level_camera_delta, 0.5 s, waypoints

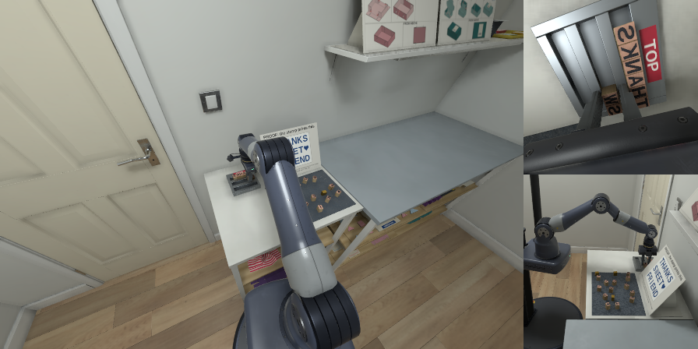R -66 664 651, 0 100 0, -38 -1 92, 28. Base. Camera 702, 0 70 71, 100 0 0

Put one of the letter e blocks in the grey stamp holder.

R510473495500496500504 B500500500
